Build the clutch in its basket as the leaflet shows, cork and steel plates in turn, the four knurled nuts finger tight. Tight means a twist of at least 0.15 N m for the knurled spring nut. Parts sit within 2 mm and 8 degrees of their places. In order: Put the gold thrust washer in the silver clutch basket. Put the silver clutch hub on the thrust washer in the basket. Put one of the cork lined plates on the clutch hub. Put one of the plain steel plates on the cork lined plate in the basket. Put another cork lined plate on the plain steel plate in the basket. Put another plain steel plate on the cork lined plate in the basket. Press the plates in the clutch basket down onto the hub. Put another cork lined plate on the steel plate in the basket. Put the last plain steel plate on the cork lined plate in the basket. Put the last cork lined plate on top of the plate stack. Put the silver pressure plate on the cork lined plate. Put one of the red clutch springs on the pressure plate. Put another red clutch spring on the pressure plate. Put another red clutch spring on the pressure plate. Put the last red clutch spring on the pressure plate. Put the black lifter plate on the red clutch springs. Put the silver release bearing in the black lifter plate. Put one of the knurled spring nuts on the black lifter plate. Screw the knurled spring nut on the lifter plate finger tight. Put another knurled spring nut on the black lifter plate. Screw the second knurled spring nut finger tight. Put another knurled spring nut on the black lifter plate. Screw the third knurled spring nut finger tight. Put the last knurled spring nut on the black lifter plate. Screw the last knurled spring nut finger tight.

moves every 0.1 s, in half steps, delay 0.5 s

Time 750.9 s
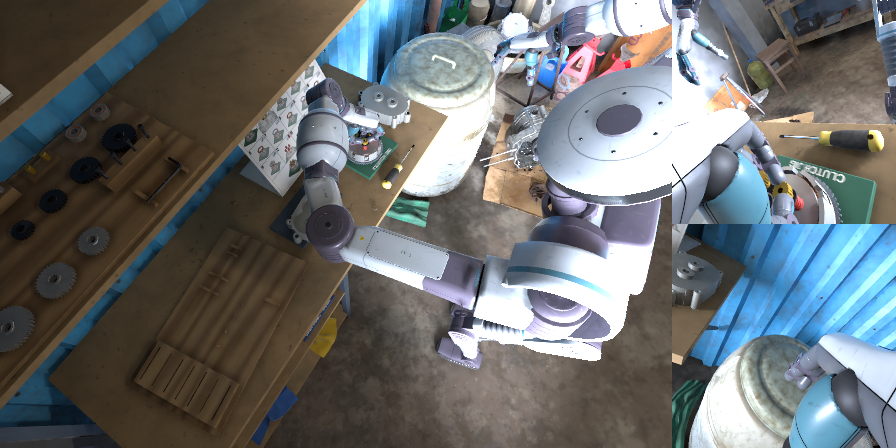C564 R642758514500600500432500573119t521486652i530630654m506630655e725625443 L513773457501600501401501483003t526459632i526424636m509446585e489716346

L500502500500504500500
L500502498500518500500
L502502498500532500500
L502502500500526500500
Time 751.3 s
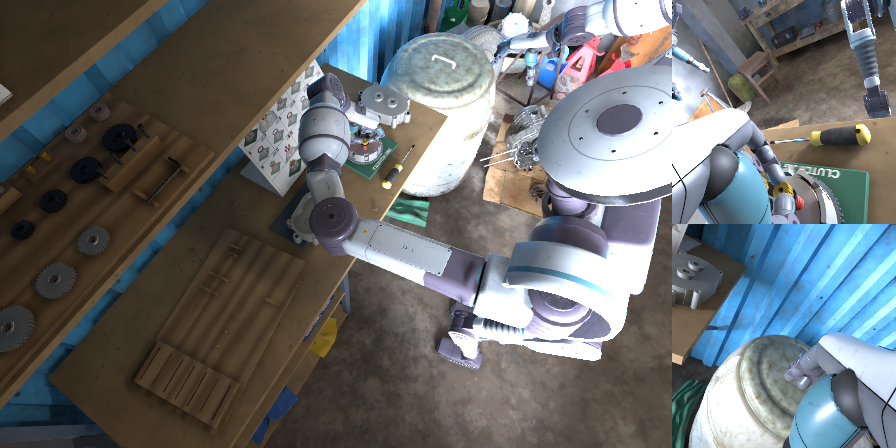C564 R642758514500600500432500573119t521486652i530630654m506630655e725626443 L513773457501600500400501495003t527459633i526425636m509446580e491715350

hold
hold
hold
Lt499492497i502509496
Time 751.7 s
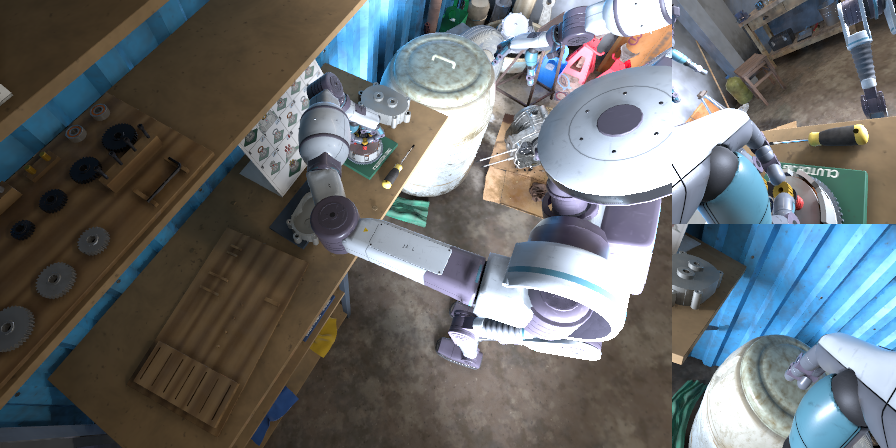C564 R642758514500600500432500573119t521486652i530630654m506630655e725626443 L513773457501600500400501497004t527459633i526425636m509444579e492715351

Lt501500500i500501500
Lt500501500i500499500
Lt500501500
Lt500501500i500499500
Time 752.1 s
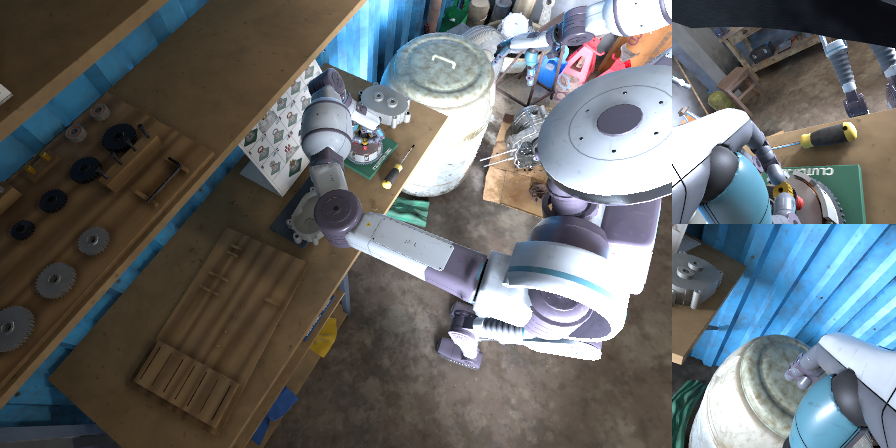C564 R642758514500600500432500573119t521486652i530630654m506630655e725626443 L513773457501600500401500510004t527459633i526425635m509444578e493715354

Lt500501500i500499500
Lt500503500i500497500
Lt500503500
hold
Lt498500500m500501506
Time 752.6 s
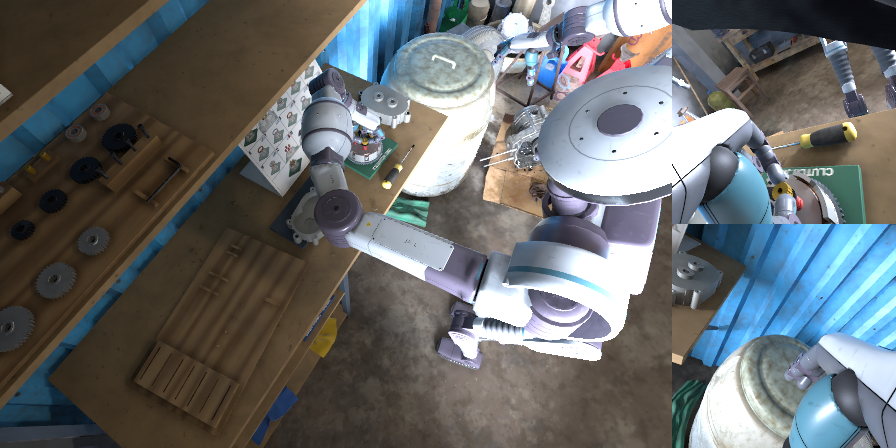C564 R642758514500600500432500573119t521486652i530630654m506630655e725626443 L513773457501600500401501511006t528460633i526423636m509444578e493715355

L500496500m500502509
L500488500t498500500m500501510
L498486500500494500500t499500500m500500507
L498490500500480500500t499500500m500500505e488492480
L498496500500464500500i500500499m500500504e479498461
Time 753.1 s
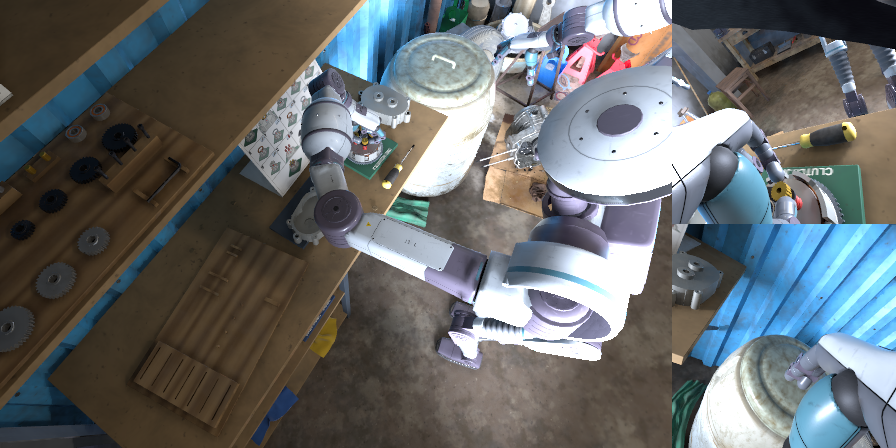C564 R642758514500600500432500573119t521486652i530630654m506630655e725626443 L513773457501600500401501511010t527463633i526420636m509444578e493715355

L498498500500448500500
L498502498500446500500
L498502498502454500500e478504447
L500508498502470500500
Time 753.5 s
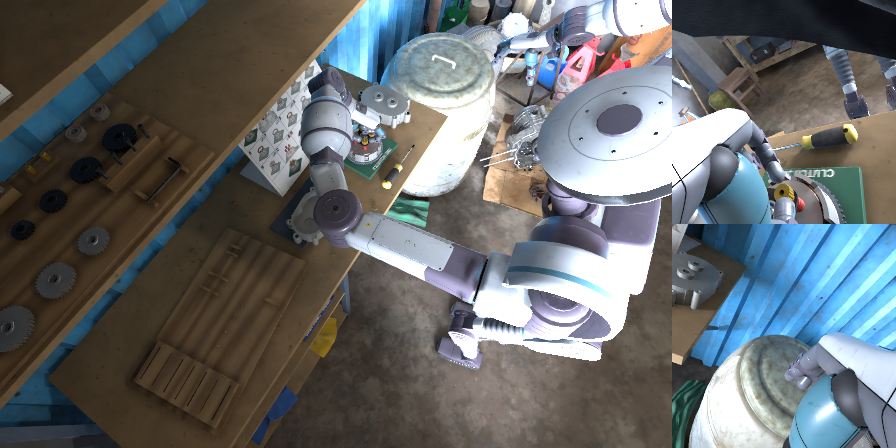C564 R642758514500600500432500573119t521486652i530630654m506630655e725626443 L513772457501600500401501510010t526463633i526420636m509446588e493714354

L502512500502486498500
L502514500
hold
hold
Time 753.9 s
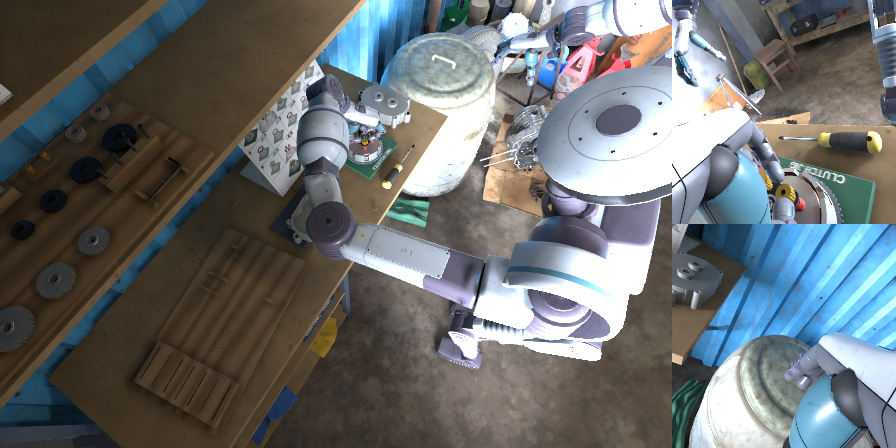C564 R642758514500600500432500573119t521486652i530630654m506630655e725625443 L512771457500600499403500477009t525463633i526420635m509446593e488715345

hold
hold
Lt499497500i500503500
L500500502t499496500i500504500
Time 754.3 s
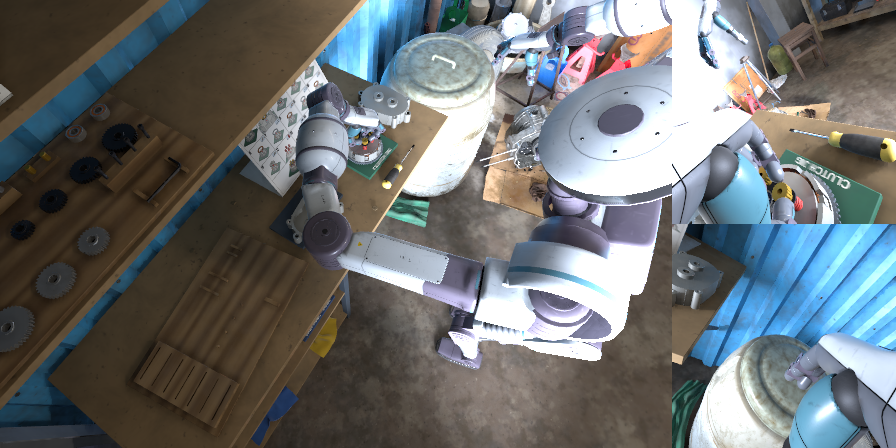C564 R642758514500600500432500573119t521486652i530630654m506630655e725626443 L513773457501600500407501464010t525463633i526420635m509446593e487716341

Li500504500
Lt500502500i500500501
Lt501496498i501505498m500500498
Lt501489495i502512494m500501496
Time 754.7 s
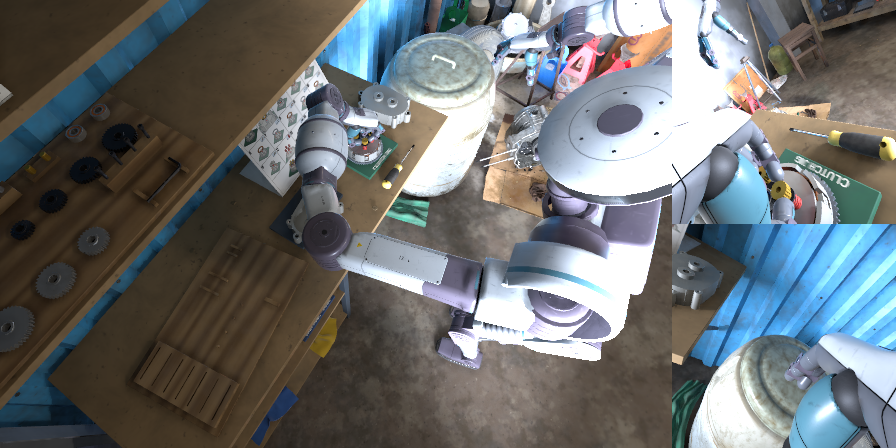C564 R642758514500600500432500573119t521486652i530630654m506630655e725626443 L512773457501600500407501464010t525463633i526420635m509446593e487716340

Lt502483492i503516491
Lt502485493m500500496
L500500500500510500500t502484493i503516492m500500496
L502500500500526500500m500500496
L502498502500538500500t502486494i503515493m500500496e517496540
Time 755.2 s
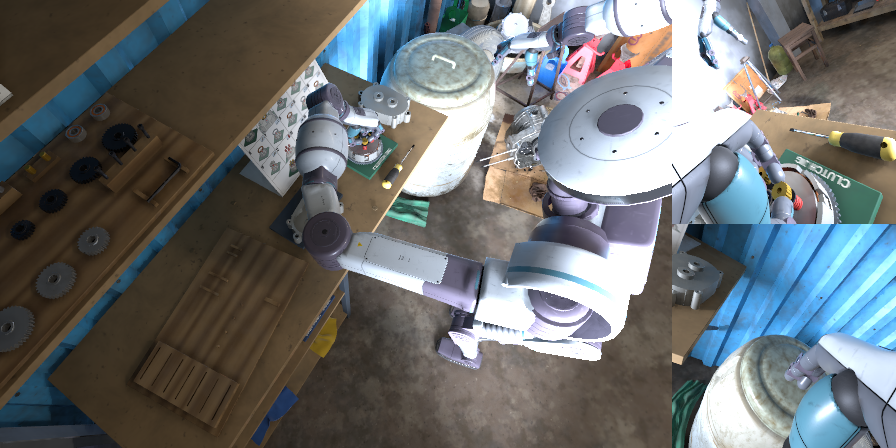C564 R642758514500600500432500573119t521486652i530630654m506630655e725626443 L513773457501600500407501464005t524460632i526423635m509446592e487716340

L502500502500542500500t500490496i502511495m500500496
L502500500500534502500t499493497i501508496m500500496
L502500500498518502500t499492497i502510495m500500496
L502500498498506500500t499490496i502512494m500499497
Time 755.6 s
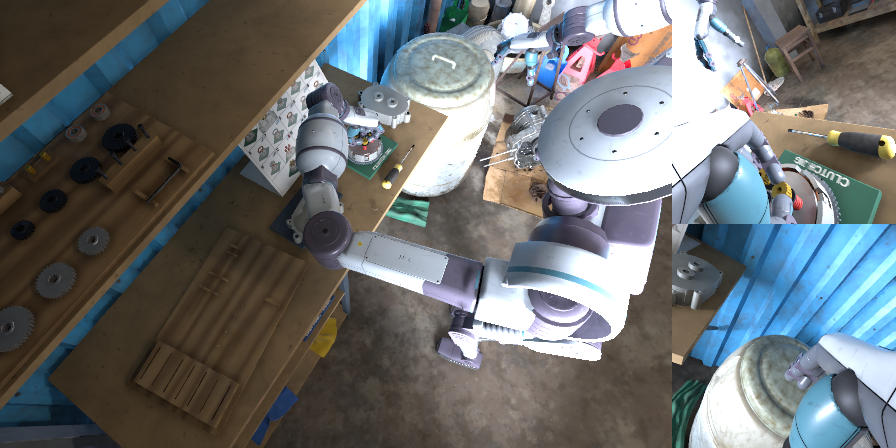C564 R642758514500600500432500573119t521486652i530630654m506630655e725626443 L513773457501600500405501469003t525459632i526424635m509446587e487716341

Lt500488495i503513493
Lt500486494i503515492m500498499
L500500500500510500500t500485493i503516491
L502500500500526500500t500483492i503518490e513490526
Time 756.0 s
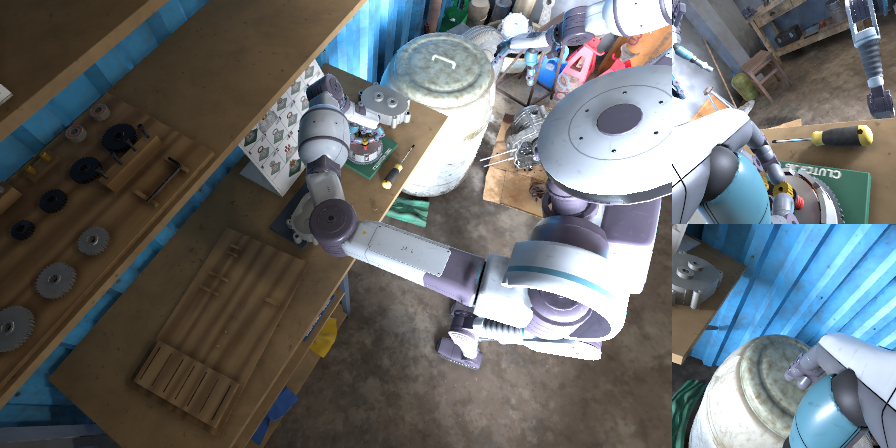C564 R642758514500600500432500573119t521486652i530630654m506630655e725626443 L513773457501600501400501494003t526458632i526424635m509446582e490716349

L502500500500528500500
L502500500500518500500
hold
hold
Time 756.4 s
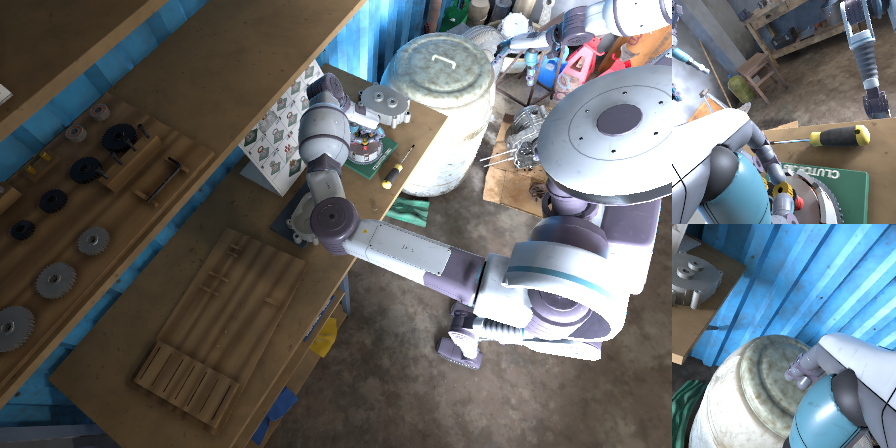C564 R642758514500600500432500573119t521486652i530630654m506630655e725626443 L513773457501600500400501496003t526458633i527424635m509445579e491716350

Lt499487494i503514493
Lt500496498i501505498
Lt500501500i500499500
hold
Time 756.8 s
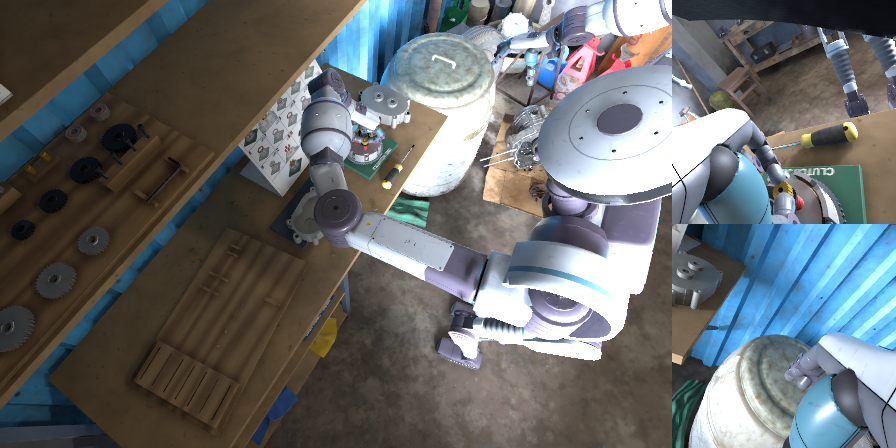C564 R642758514500600500432500573119t521486652i530630654m506630655e725626443 L513773457501600500401501510004t527459633i526424635m509444579e493715354

Lt500501500i500499500
Lt500501500i500499500
Lt500503500i500497500
Lt500503500
Lt500503500
Lt499501500m500501505
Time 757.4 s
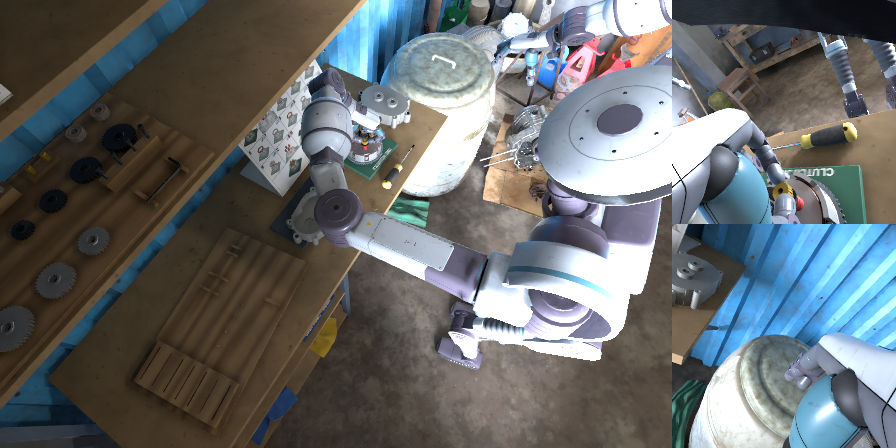C564 R642758514500600500432500573119t521486652i530630654m506630655e725626443 L513773457501600500401501511006t527460633i526423636m509444579e493715355

Lt498500500m500500507
L500494500m500500507
L500488500500498500500t498500500m500500507
L498486500500486500500m500501506
L498492500500472500500m500501506
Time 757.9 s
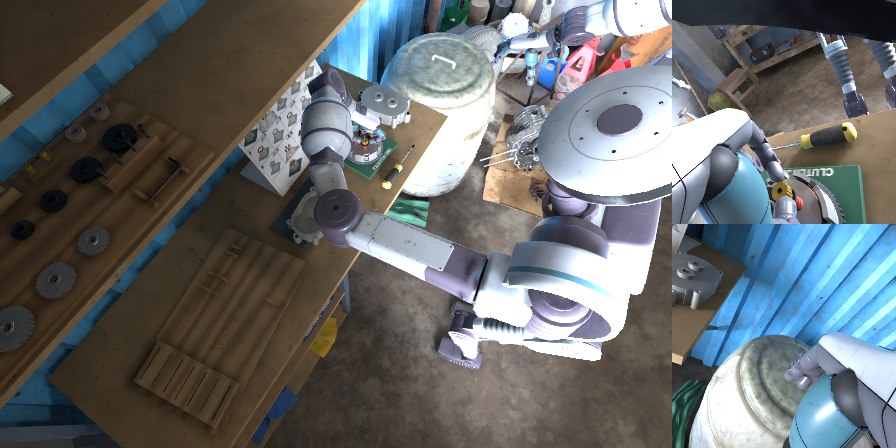C564 R642758514500600500432500573119t521486652i530630654m506630655e725626443 L513773457501600500401501511010t527463633i526420636m509444579e493715355

L498496500500454500500e475500452
L498500498500442500500
L498502498500446500500
L500508498502460500500
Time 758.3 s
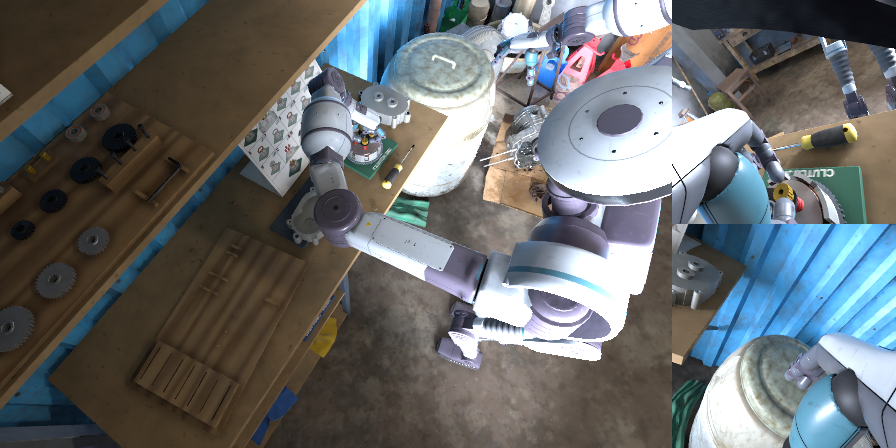C564 R642758514500600500432500573119t521486652i530630654m506630655e725626443 L513772457501600500401501510010t525463633i526420636m509445587e493714354

L500510500502478500500
L500512500
L500508502
hold
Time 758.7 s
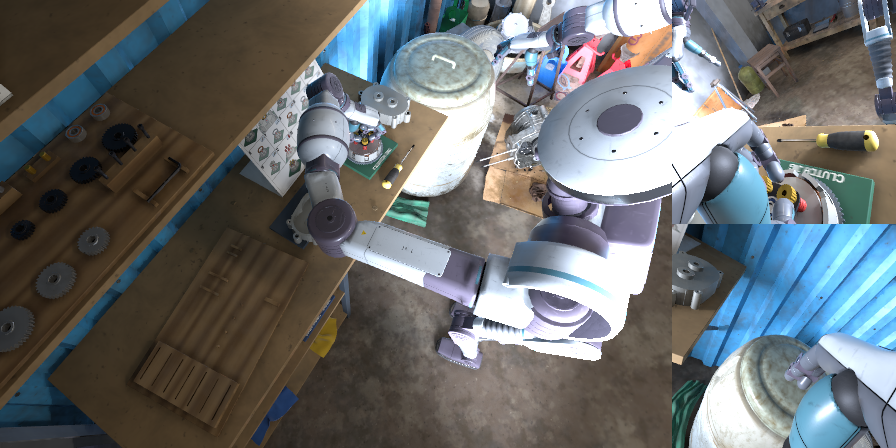C564 R642758514500600500432500573119t521486652i530630654m506630655e725626443 L513771457500600499402500481010t524463633i526420636m509446593e489714346

hold
hold
Lt500497501i500504500
Lt500496501i500505500
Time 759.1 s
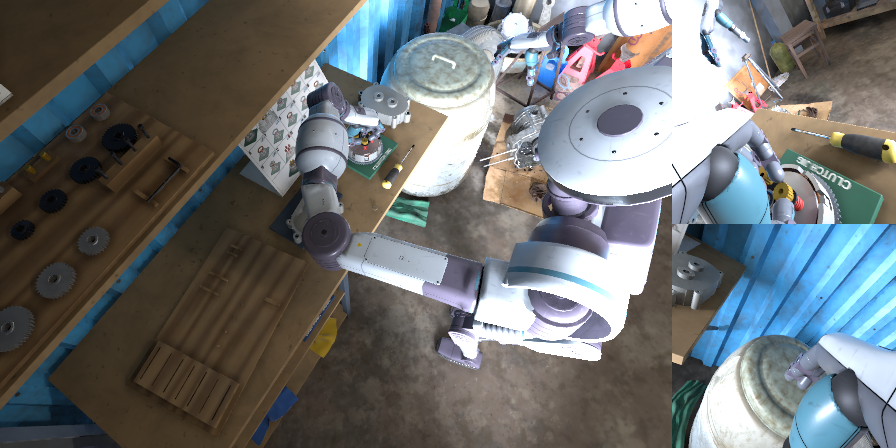C564 R642758514500600500432500573119t521486652i530630654m506630655e725626443 L513772457500600500407500463010t524463633i526420636m509446593e486716340

Lt500496500i501505500
Lt500499499i500503499
Lt501492495i502509495m500500497
Lt502486493i503514492m500501496
L500502500500510500500t502484492i503516491e504496509
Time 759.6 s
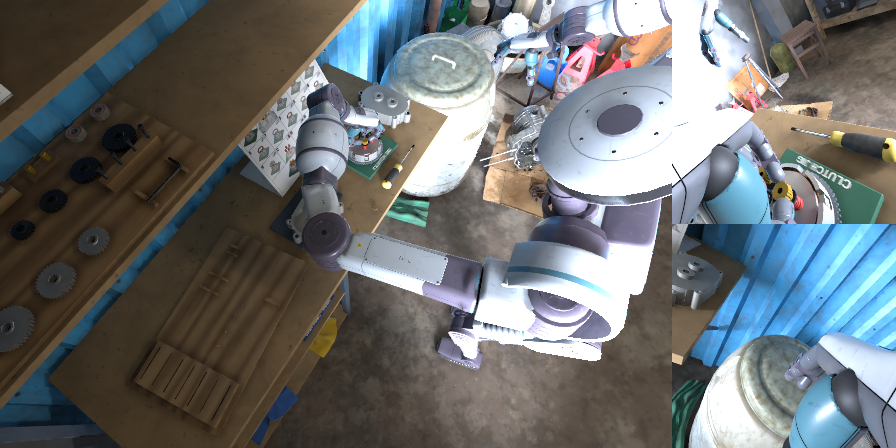C564 R642758514500600500432500573119t521486652i530630654m506630655e725626443 L513773457500600500407501463008t524462633i526422636m509446593e487716340

L500500498500530500500t502484493i503517492m500500496e512494530
L502500498500546500500m500500496
L502500500500552500500t501484493i503517491m500500496
L502502500500542500500m500500496
L500502498498522500500
Lm500500496
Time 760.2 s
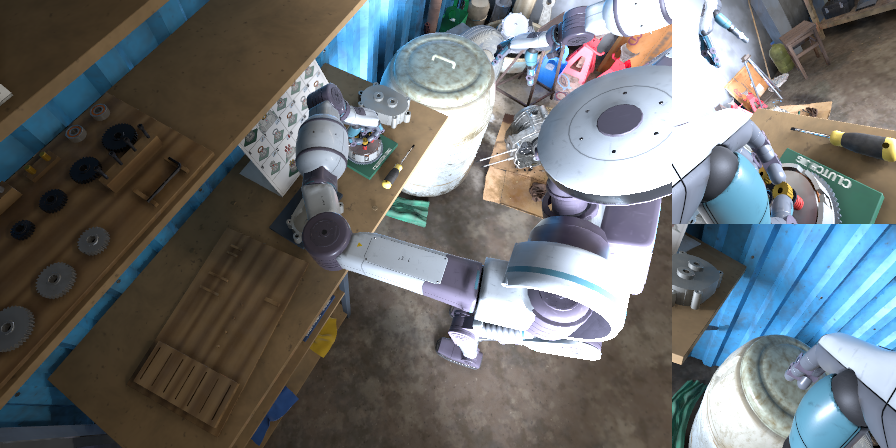C564 R642758514500600500432500573119t521486652i530630654m506630655e725626443 L513773457501600500406501465004t525460632i527424635m509446589e487716341

hold
L500502498500500500500m500499497
L500502498500510500500e503492508
L500502498500526500500e513490526
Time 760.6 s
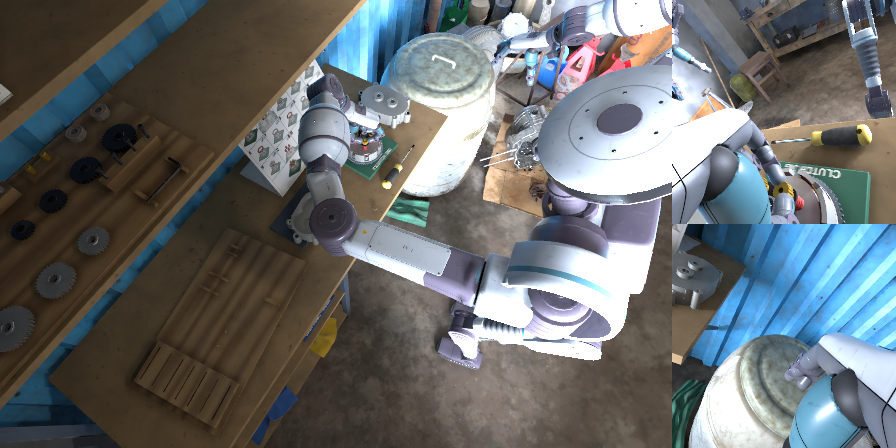C564 R642758514500600500432500573119t521486652i530630654m506630655e725626443 L513773457501600501400501494003t526459633i526425636m509446585e491716350

L502502498500530500500m500499499
L502502500
hold
hold
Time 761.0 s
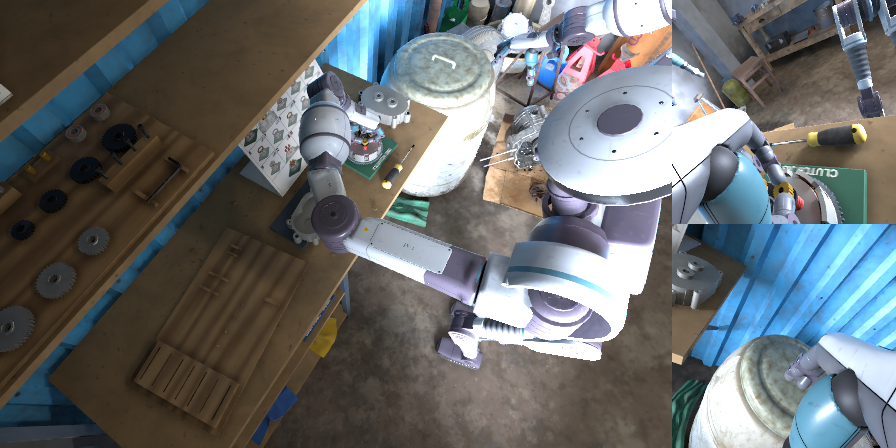C564 R642758514500600500432500573119t521486652i530630654m506630655e725626443 L513773457501600500400501499003t527459633i526425636m509446581e492716351

hold
L502502500500496500500
L502502500500488500500
L502502500500484498500
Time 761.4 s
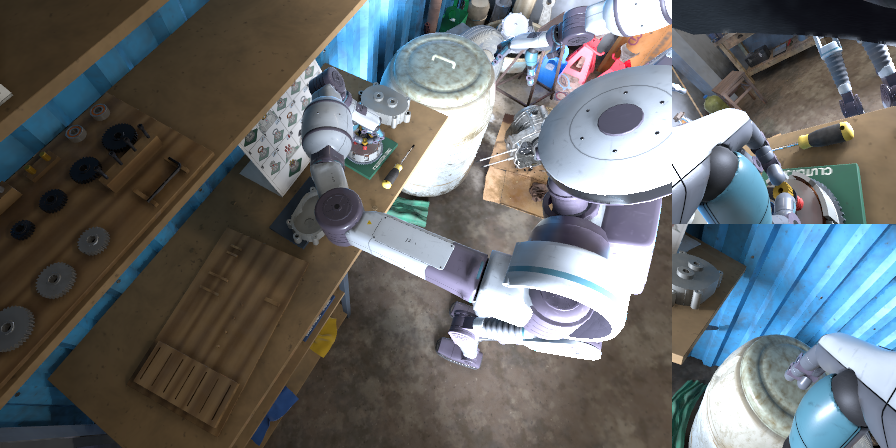C564 R642758514500600500432500573119t521486652i530630654m506630655e725626443 L513773457501600501401501514004t528459633i526425636m509444579e494714355

L502502500500484498500t498485492
hold
L502502502500496500500
hold
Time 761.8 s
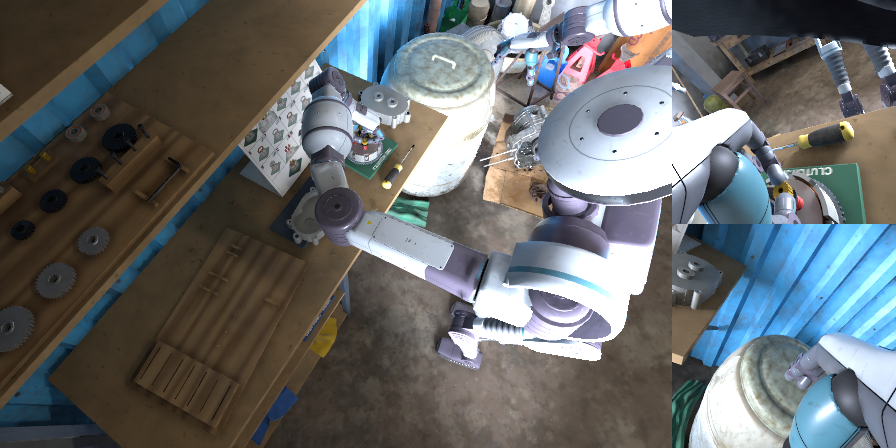C564 R642758514500600500432500573119t521486652i530630654m506630655e725626443 L513773457500600500401500513004t527459633i526425636m509444579e494714355

hold
L504502501502496500500
L504502501502494500500
L504502501500494500500
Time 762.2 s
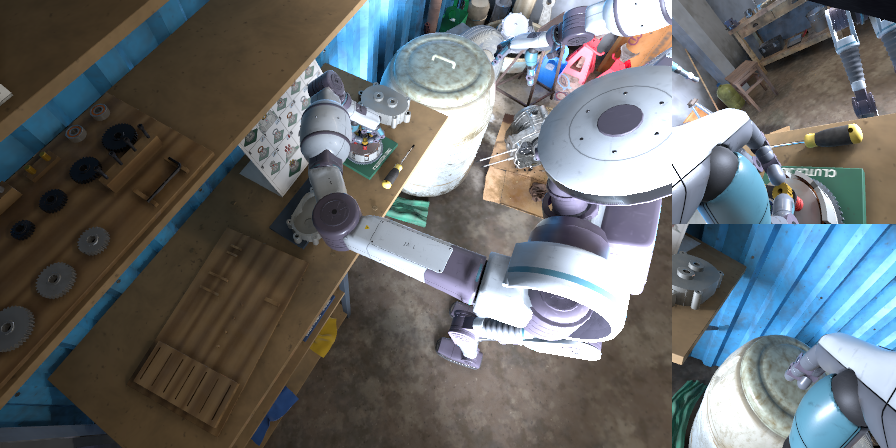C564 R642758514500600500432500573119t521486652i530630654m506630655e725626443 L513773457501600500400501503004t526459633i526425635m509444579e492715353

hold
hold
Lt499488495i502513493
Lt500496498i501504498
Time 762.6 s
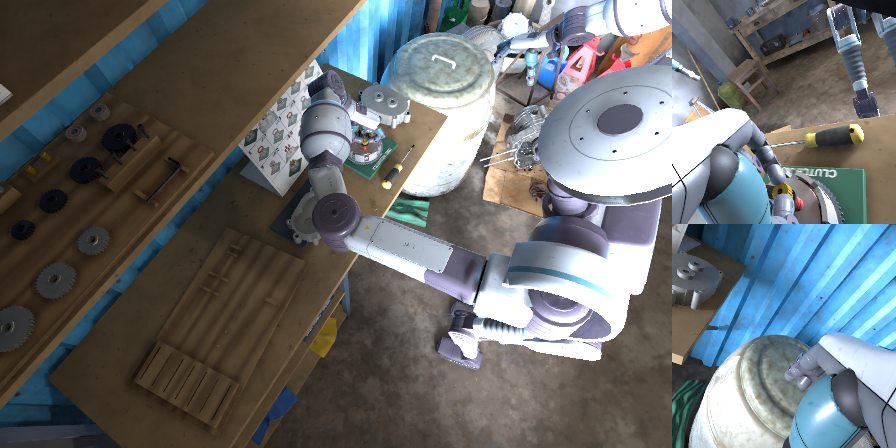C564 R642758514500600500432500573119t521486652i530630654m506630655e725626443 L513773457500600500400500502004t526460633i527425635m509444579e492715352

Lt500501500i500499500
hold
Lt500501500i500498500
Lt500501500
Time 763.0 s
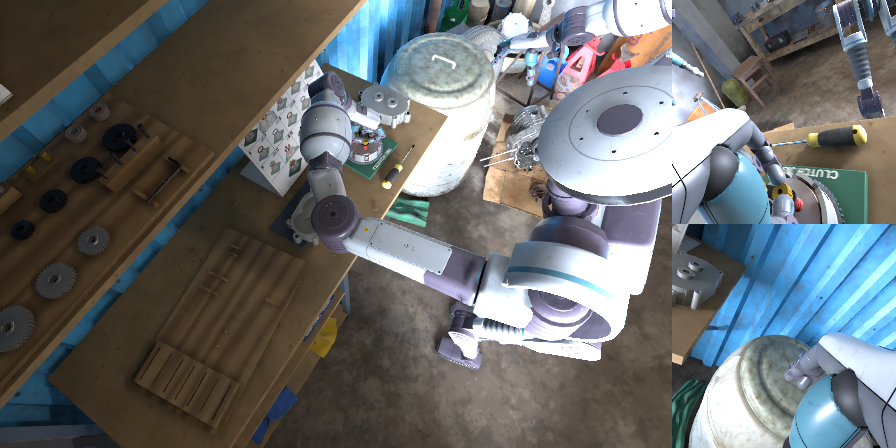C564 R642758514500600500432500573119t521486652i530630654m506630655e725626443 L513773457500600500400500499004t525460633i527425635m509444579e492715351

Lt500503500i500497500
Lt499507500i499493500m500501504
L500500500t499508501i499493500m500500507
Lt498505501m500500507
L500496500t499500500m500500508
L500480500m500501506e496484499
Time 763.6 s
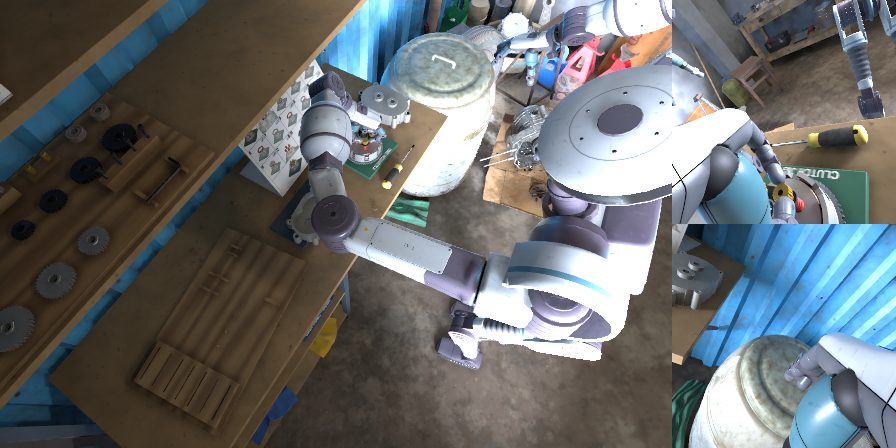C564 R642758514500600500432500573119t521486652i530630654m506630655e725626443 L514773457501600500400501499008t526462633i527424635m509444579e492716351

L502460498500496500500t500498500m500501505e491474494
L507444484500484500500t500499500m500500503e478470469
L515438469500472500500
L518448462502464498500
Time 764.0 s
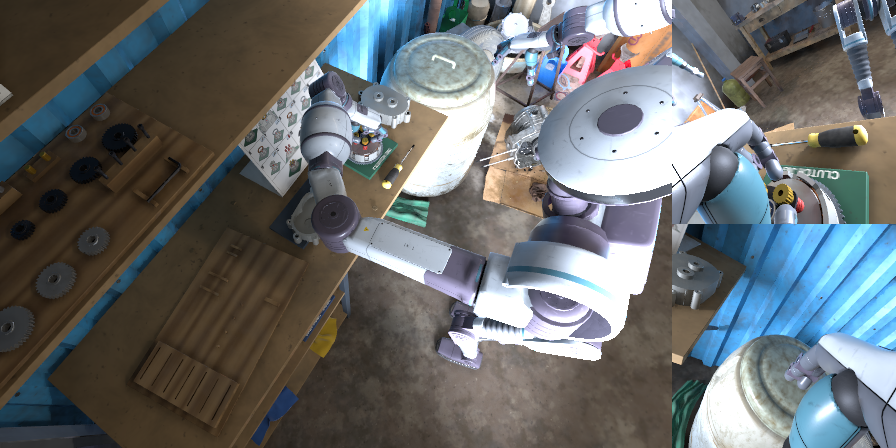C564 R642758514500600500432500573119t521486652i530630654m506630655e725626443 L514773457500600500400500499019t525470633i526417635m509445585e492716351

L517460460502462498500
L519470458500460498500e469484420
L522468455500460498500
L528466450500460498500
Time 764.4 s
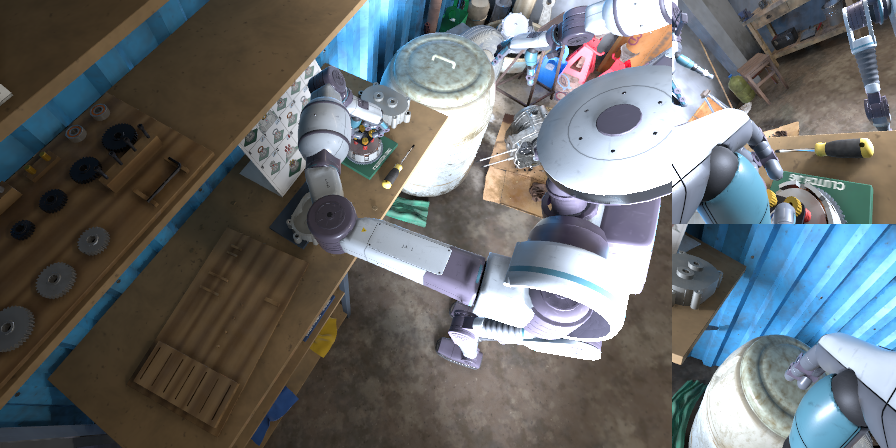C564 R642758514500600500432500573119t521486652i530630654m506630655e725625443 L515766456500600500400500495016t524468633i526416635m509446592e490711349

L529466446502462498500
L528468444502462498500e480470414
L527472446500460498500
L524476451500460498500
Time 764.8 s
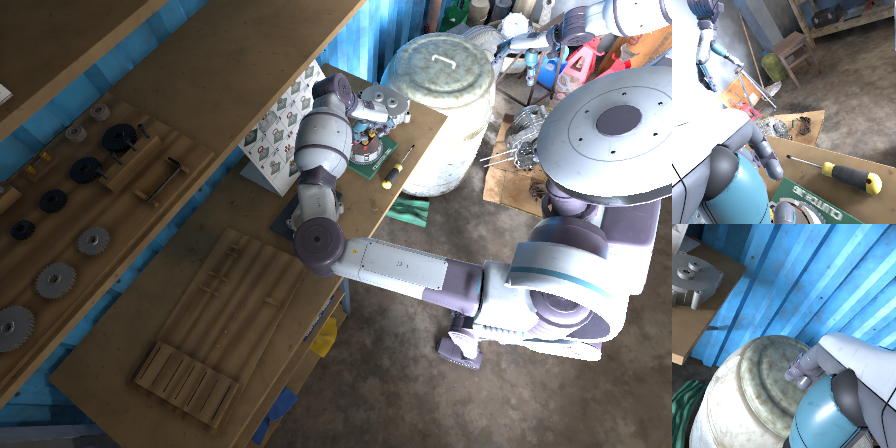C564 R642758514500600500432500573119t521486652i530630654m506630655e725625443 L519756447500600500406500465016t524467633i526416635m509445593e483708333

L523482457500462498500
L521488458500462500500
L521496460500464500500
L515506471502470500500e500478455
